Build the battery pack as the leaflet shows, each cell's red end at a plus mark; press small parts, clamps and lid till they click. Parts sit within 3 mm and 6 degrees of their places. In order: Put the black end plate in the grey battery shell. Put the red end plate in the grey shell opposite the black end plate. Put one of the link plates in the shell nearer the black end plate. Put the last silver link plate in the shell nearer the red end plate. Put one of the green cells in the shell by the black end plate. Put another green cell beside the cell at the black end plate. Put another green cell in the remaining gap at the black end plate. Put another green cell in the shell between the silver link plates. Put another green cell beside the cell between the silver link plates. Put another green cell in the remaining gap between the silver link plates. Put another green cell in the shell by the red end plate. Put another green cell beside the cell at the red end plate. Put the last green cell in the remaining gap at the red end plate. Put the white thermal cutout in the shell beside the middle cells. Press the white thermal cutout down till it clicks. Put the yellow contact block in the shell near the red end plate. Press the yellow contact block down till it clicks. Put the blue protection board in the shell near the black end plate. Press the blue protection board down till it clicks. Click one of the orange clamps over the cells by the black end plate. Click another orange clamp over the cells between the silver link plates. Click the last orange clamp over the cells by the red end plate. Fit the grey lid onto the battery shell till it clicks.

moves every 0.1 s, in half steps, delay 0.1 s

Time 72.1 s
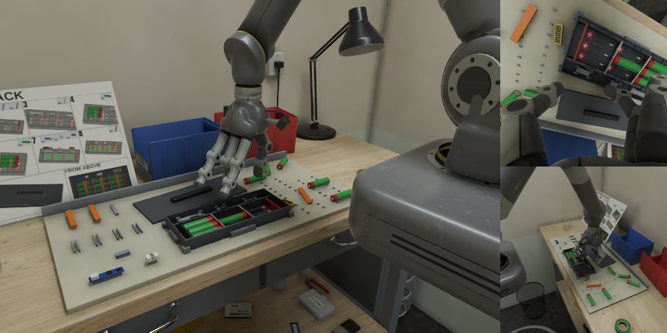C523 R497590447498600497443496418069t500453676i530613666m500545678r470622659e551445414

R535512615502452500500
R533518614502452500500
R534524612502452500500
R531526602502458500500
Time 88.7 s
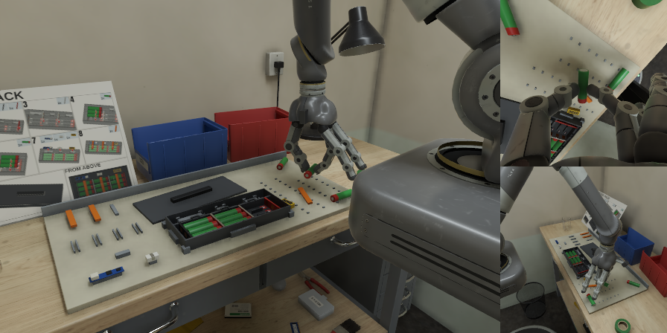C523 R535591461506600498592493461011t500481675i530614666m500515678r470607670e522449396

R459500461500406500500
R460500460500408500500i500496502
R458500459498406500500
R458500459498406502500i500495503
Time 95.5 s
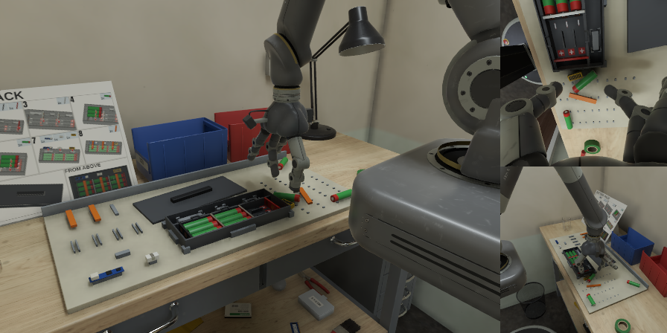C523 R519591446502600495452505587072t500451676i530624657m500547678r470624658e543440401

R511518508498424498500
R506514503498444500500
R504508503500466500500
R504502501500486500500
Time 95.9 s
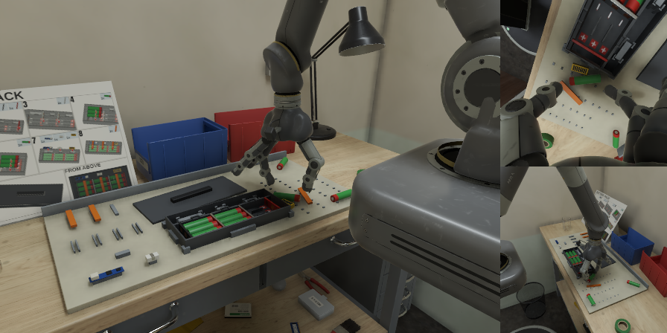C523 R521595448505600496411506544072t500451676i530624657m500547678r470624658e546442406

hold
R500500500
hold
R500502500
R500508500
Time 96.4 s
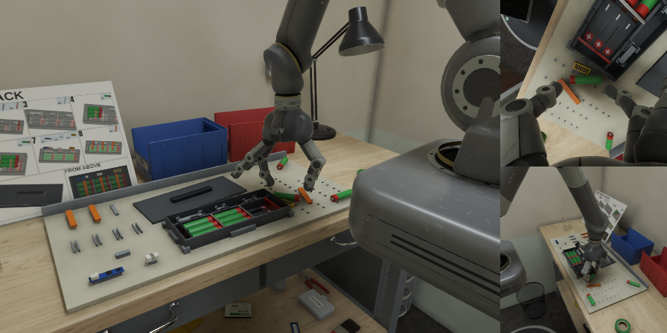C523 R521595448505600496409507541072t500451676i530624657m500547678r470624658e546442406

R498516500
R498524500502502500500
R500526502
R500520500
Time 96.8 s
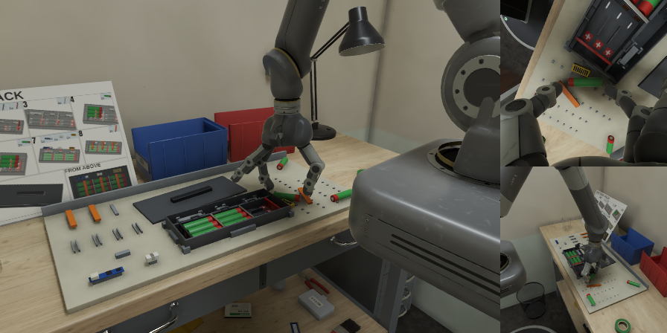C523 R521600448505600497410506542072t500451676i530624657m500547678r470624658e544445409

R500512500
R500506500
hold
hold
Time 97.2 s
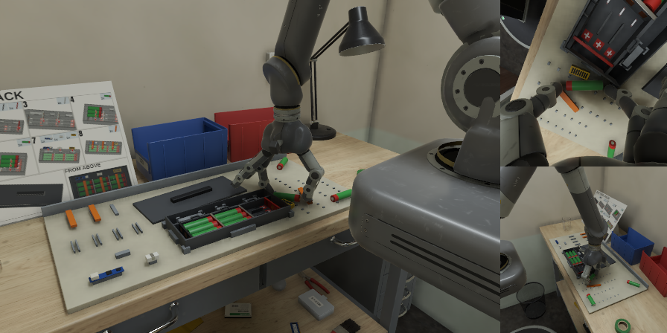C523 R521602448505600497410506543072t500451676i530624657m500547678r470624658e543446410

Rt500506500m500494500r500501499
Rt500503500m500498500
Rt500504500i500498502m500494500r500499500
Rt500507500i500493506m500490499r500496503
Rt500505500i500501500m500495500r500503497
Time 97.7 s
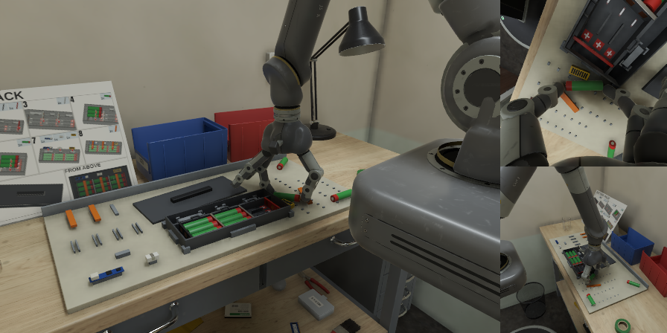C523 R521602448505600497410506542065t500455676i530624658m500543678r470621660e543446410

Rt500501500m500499500r500506495
Rt500503499i500502499m500495499r500506494
Rt500505499i500492506m500490498r500499500
R500498500i500493506r500493506
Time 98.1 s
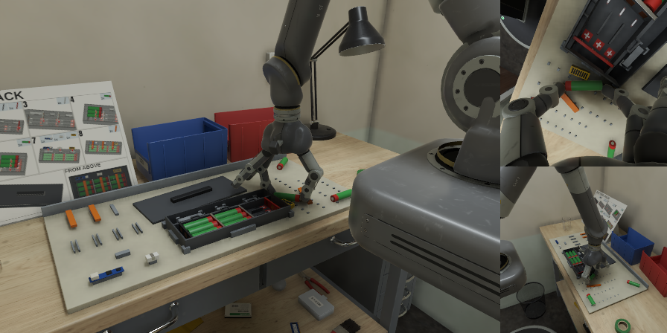C523 R521602448505600497410506542062t500456676i530624657m500541678r470622660e543446410

R500494500t500506499i500490508r500493506
R500490500i500495504r500495504
R500486500i500496503r500495503
R500480498500498500500i500497502r500497502
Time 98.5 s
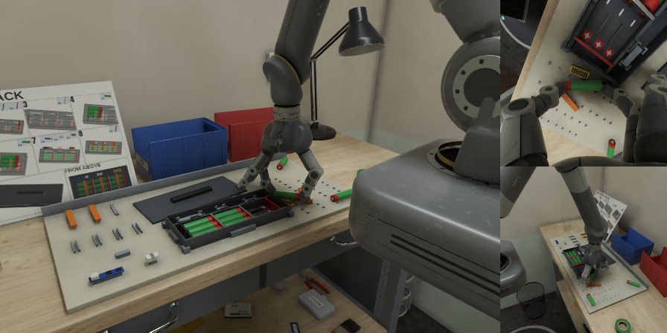C523 R521601448505600497410506542061t500456676i530611669m500540678r470611668e544445409

R497470495500494500500
R493464493500488500500r500495503
R486464488500480500500
R482470483500472500500i500499501r500496502
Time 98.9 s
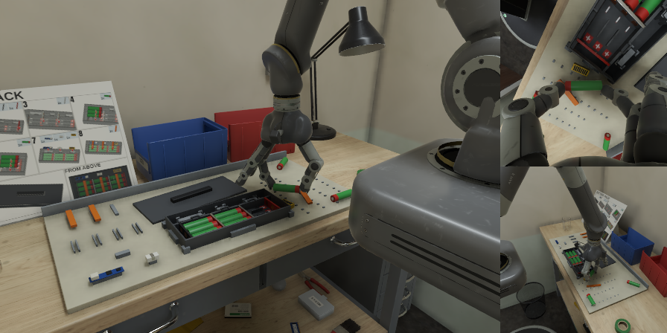C523 R520595447505600498408506538061t500456676i530608670m500540678r470609670e546442405

R479482481500468502500r500497502
R479492479500468502500i500499500r500497502
R479498479500468502500
R479500481500466502500r500499500
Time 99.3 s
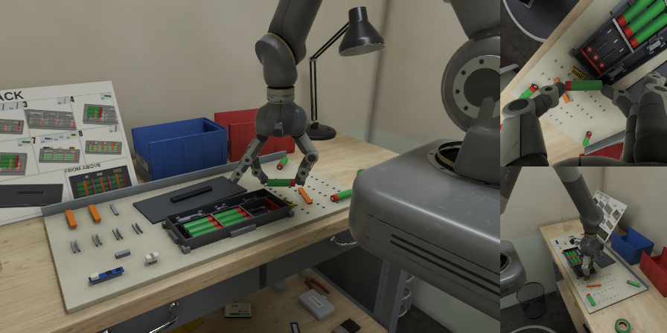C523 R515590442504600499401505512061t500456676i530605672m500540678r470603673e547439401

R479500481500466502500
R479500479500468502500
R477500478500468502500r500497501
R477502478500468502500
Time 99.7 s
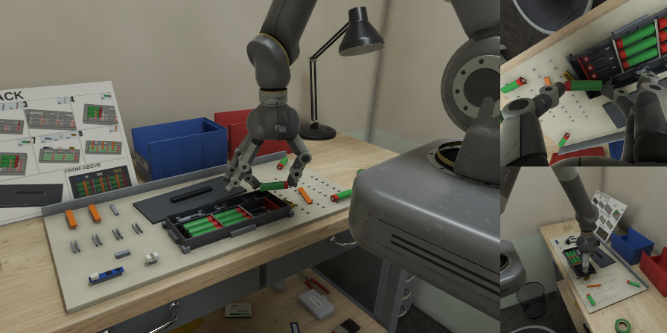C523 R511591438503600500401503490061t500456676i530601674m500540678r470602673e547438400

R479508481500468502500r500495502
R481512481500468502500r500495502
R479516479500470502500
R483516481500472502500
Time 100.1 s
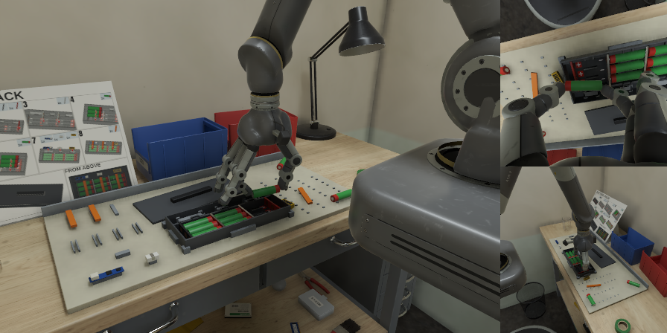C523 R505592433502600500407502462061t500456676i530601674m500540678r470596675e545440401

R486512488500480502500
R493506493500488502500
hold
R500500500
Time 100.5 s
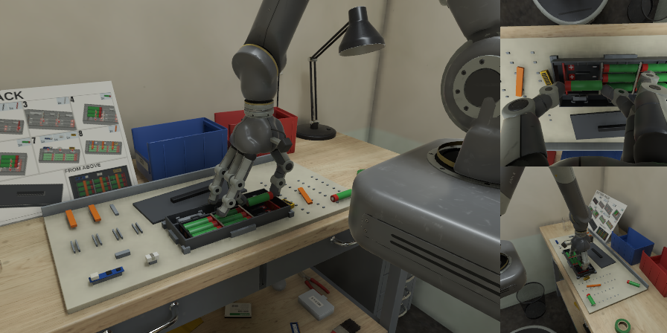C523 R503595431501600500413501450061t500456676i530601674m500540678r470595676e544441402

hold
hold
R502504500
R502508500498502500500
R502510500
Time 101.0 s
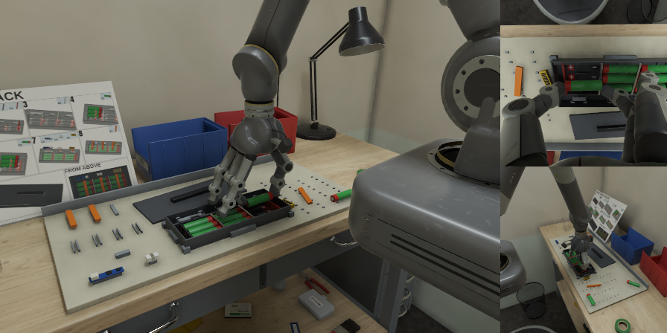C523 R503595431500600500413501450061t500456676i530601674m500540678r470595676e544441403

R500510502500500500500t500505499i500505497m500493499
R500508500t500502500i500502499m500498500
Rt500499500i500501500m500501500
R502502500t500498500m500501500
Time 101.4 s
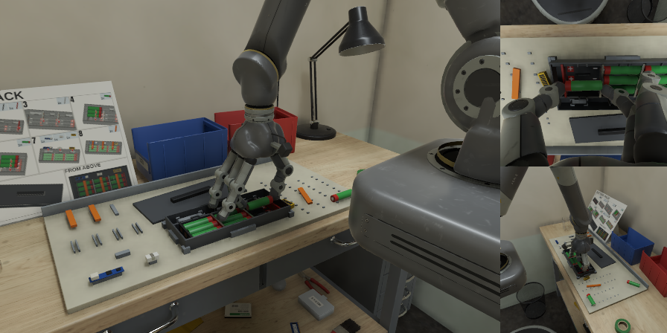C523 R503598431501600500413500451062t500456676i530602674m500541678r470595676e543442404

hold
Ri500499501
Ri500503498m500501500r500505497
Ri500504498
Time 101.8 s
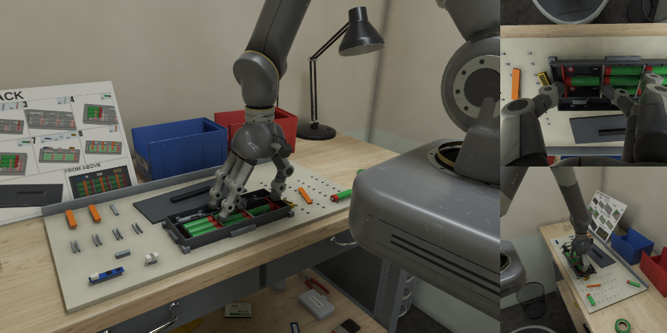C523 R503598431501600500413500451063t500455676i530602674m500542678r470595676e543442404

Rr500505498
Rt500499500
R500494500
R502488502t500496500m500503500
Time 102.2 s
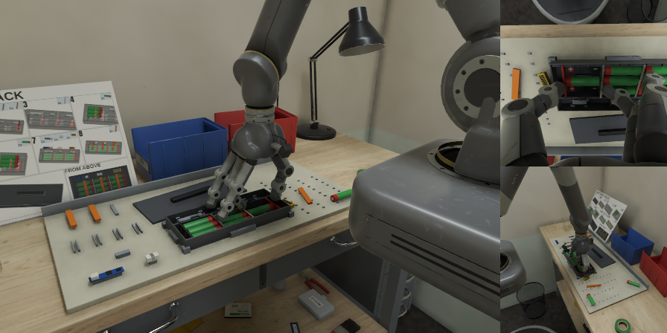C523 R503598431501600500413500451064t500455676i530605672m500543678r470601673e544442404

R506480515500496500500t500497500i500506496r500508496
R509474536500490500500i500511492r500515490
R516474567498480502500i500514490r500516489
R524478595498474502500i500512490r500514490
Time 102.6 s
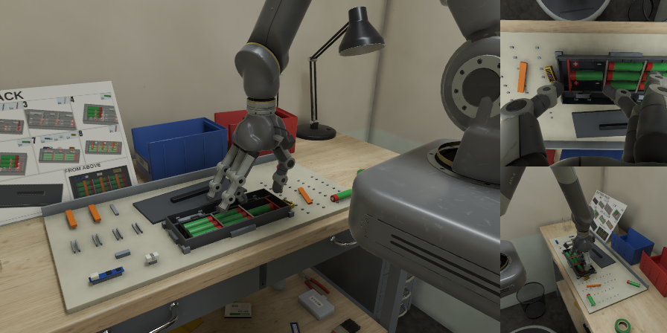C523 R505593436500600500416500445069t500453675i530613667m500545678r470610668e549441406

R530486612498470502500i500508493r500510492
R531494616500468502500r500507495
R531500616500468500500i500503497
R529504614500468500500r500504496
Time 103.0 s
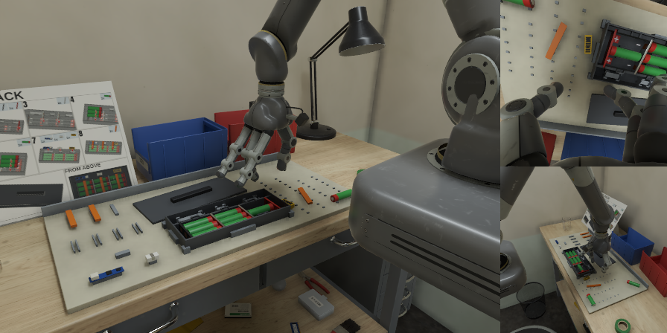C523 R511590461499600498431498427070t500452675i530618662m500545678r470622660e558447418

R529512614500468502500r500502498
R531518614500468502500i500504497
R530524612500470500500
R525526603500472500500
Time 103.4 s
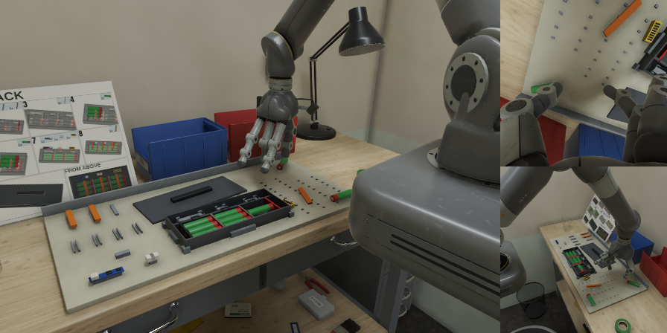C523 R517592483499600497449497414070t500452675i530617664m500545678r470625657e563456429

R519522576500478500500i500505496
R513514548502486500500i500505496
R507506521i500504496
R501500506
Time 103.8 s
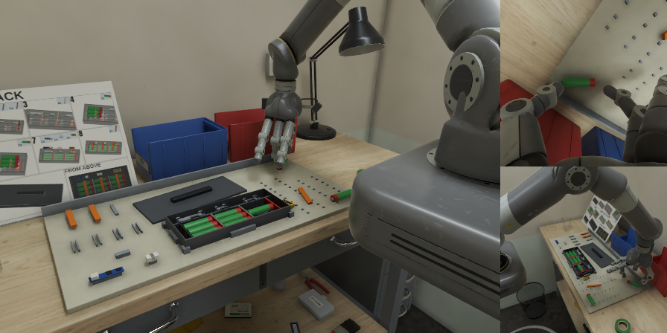C523 R522597500499600495464495407070t500452675i530622659m500545678r470625657e565467438

Ri500503497
Ri500503497
hold
hold
R498500498
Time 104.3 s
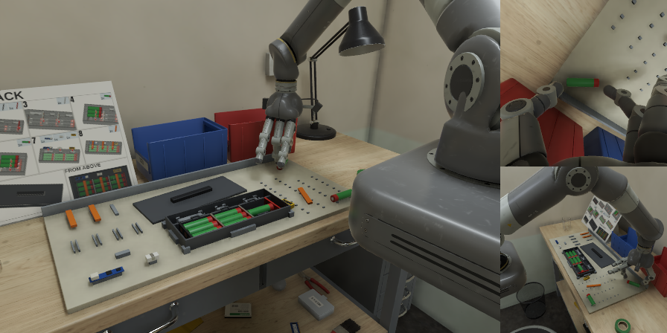C523 R522597501499600496464496407070t500452675i530621660m500545678r470625657e565467439

Ri500503497
hold
R500498500
Ri500503497
hold
